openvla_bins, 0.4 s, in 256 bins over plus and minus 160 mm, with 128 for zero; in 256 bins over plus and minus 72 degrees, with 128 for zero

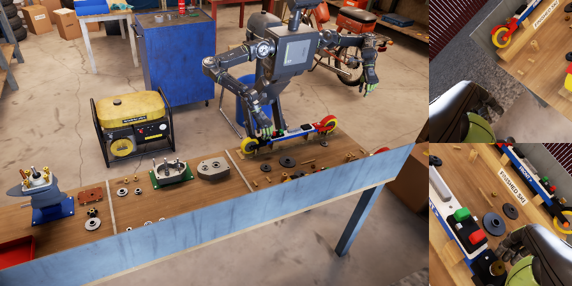R 265 -47 1608, -2 77 64, 71 46 -53, 42, tips 14 14 124, 21 72 125, 4 72 125, -13 72 122, -28 74 109. L 862 -292 1734, -2 77 63, -11 -63 77, 23, tips 15 -21 125, 15 -73 126, 6 -43 74, -10 -40 66, -21 -39 59. Base. Camera 1089, 1 -77 -64

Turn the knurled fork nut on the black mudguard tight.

127 128 128 129 95 101 84 128 134 127 128 126 128 128 127 128 128 127 128 128 127 128 128 128 128 128 128 128 60 128 128 128 128 128 128 128 128 128 128 128 128 128 128 128 128 128 128
